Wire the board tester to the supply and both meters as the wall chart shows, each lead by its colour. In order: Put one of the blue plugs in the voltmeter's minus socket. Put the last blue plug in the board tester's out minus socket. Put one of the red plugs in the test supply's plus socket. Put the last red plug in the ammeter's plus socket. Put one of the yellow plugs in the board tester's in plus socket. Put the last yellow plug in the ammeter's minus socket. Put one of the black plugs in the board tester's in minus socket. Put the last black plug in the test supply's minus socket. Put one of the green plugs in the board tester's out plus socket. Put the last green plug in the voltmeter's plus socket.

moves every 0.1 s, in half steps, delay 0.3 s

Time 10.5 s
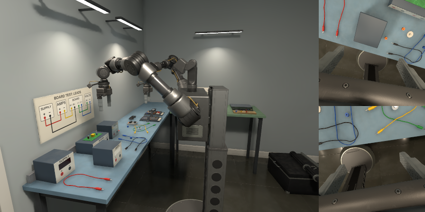C513 R474584646500600500514500599110e528502678 L416571535500600500514500599110e471503499

hold
R500496500 L500496500
R500488500e500490500 L500488500e500490500
R500478500e500476500 L500478500e498476499
R501466498e499464502 L500466500e500464497
R501456498e500458500 L501456498e500456500
R500446500e504452498 L501446498e504452505
R500442500e505450496 L500442500e505450506
R500448500e502452497 L500448500e502454504
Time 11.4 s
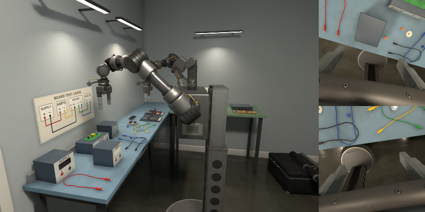C513 R474580646500600500514500599110e528498678 L416567535500600500514500599110e471499499

R500454500e500454500 L500454500e500454500
R500456500e500454500 L500456500e498454499
R501456498e500454500 L500456500e500454500
R501452498e500454500 L500452500e500454500
R500452500e500454500 L501452498e500454500
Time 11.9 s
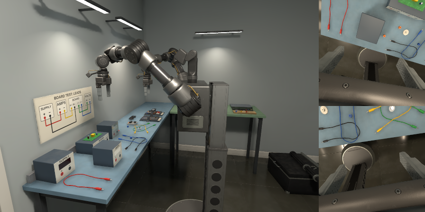C513 R474567646500600500514500599110e528486678 L416554535500600500514500599110e472487500

R500454500e500454500 L500454500e498454499
R500456500e500454500 L500456500e498454499
R500456500e500454500 L500456500e500454500
R500456500e500456500 L501454498e500454500
R500456500e500456500 L501456498e500456500
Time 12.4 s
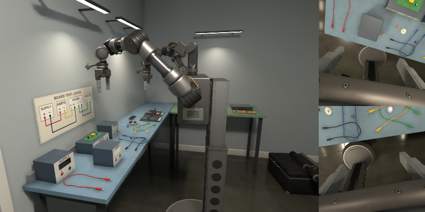C513 R474554646500600500514500599110e528472678 L416541535500600500514500599110e472473500

R501454498e500456500 L500454500e500456500
R501454498e500456500 L500456500e500456500
R500456500e500456500 L500456500e500456500
R500456500e500456500 L500456500e500456500
R500460500e499458502 L500460500e500456497
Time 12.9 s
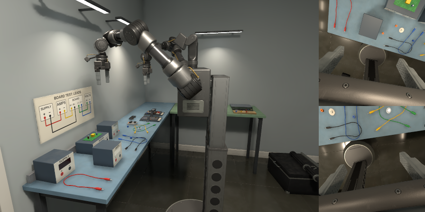C513 R474544646500600500514500599110e528463678 L416531534500600500514500599110e472464500

R500466500e496460505 L500466500e495458494
R500478500e495470504 L501476498e493468492
R500488500e498486503
L500498500
hold
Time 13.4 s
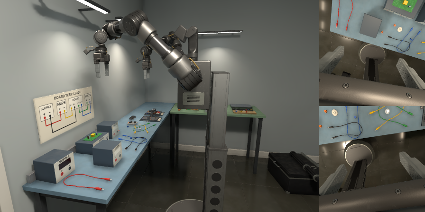C513 R474533646500600500514500599110e528451678 L416520535500600500514500599110e471452499

hold
hold
hold
hold
R502498504500502500500
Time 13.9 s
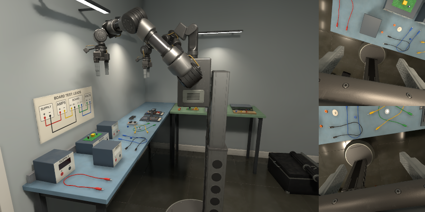C513 R474533646500600500514500599110e528451678 L416520535500600500514500599110e471452499

R502498514500504503500
R503498525499508504500
R508498536500512507500e534504518
R512498547498516509500e544504521
R514498557498518509500e553508526
R518500565497520510500e558518532
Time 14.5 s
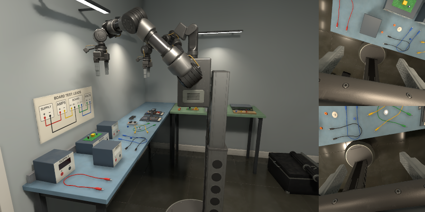C513 R474532648499600500517500599110e530452680 L416520534500600500514500599110e471452499

R523504568494522511500e565524537
R528512572494526511500e572532541
R533520576493526512500e574542542
R534530574491528511500e576554546
R536540568489528511500e575564547
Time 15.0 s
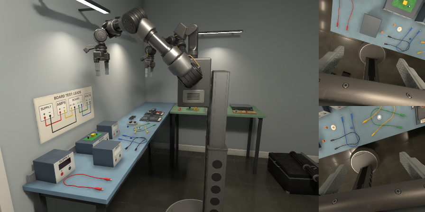C513 R478532662490599498532505595110e543455687 L416519534500600500514500599110e471451499

R536554561487526510500e570574547
R532566550485524509500e564584544
R526576538484522508500e551594542
R519588522484520508500e541602539
R511594506484516505500e528604536
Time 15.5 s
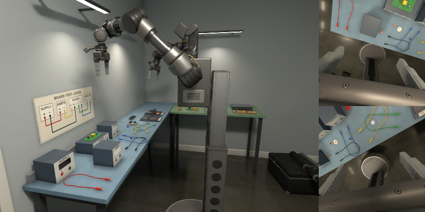C513 R486541680479598492552518584110e562470699 L416519535500600500514500599110e471451499

R501600488482512504500e508610532
R492602471483508502500e494612528
R481602453486504502500e473614522
R472598438487498500500e454608517
R466588426490492500500e440598512
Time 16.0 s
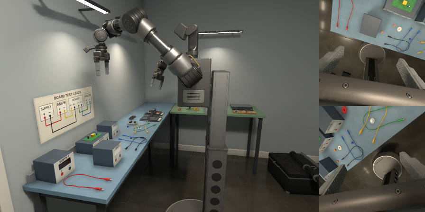C513 R490566684471594480563534570110e570501710 L417519535500600500514500599110e471451499

R462580415493486500500e427588507
R460570408497482500500e417576499
R456558406502480501500e406560494
R461548407504478501500e399544487
R463540411509476502500e395528482
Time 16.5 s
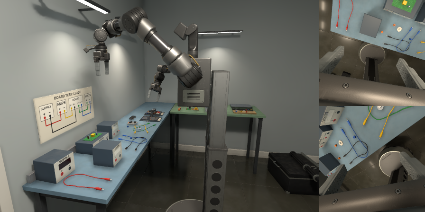C513 R483587669472591470560541569110e559521712 L416519535500600500514500599110e471451499

R464532419512474504500e394514477
R468524430515474504500e397498473
R471518440518474506500e402490470
R474512452521474506500e408478469
R477508462522476507500e413470466
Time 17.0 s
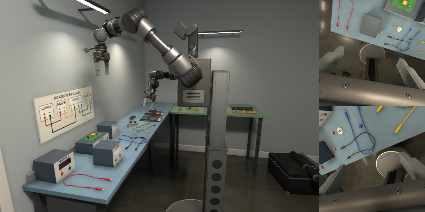C513 R473599647477592470545538581110e533531709 L416519535500600500514500599110e471451499

R477504474524478508500e421466465
R479500484524480508500e430458463
R481498493524482508500e438458465
R483494499522484507500e448458470
R485494503519486507500e458460473
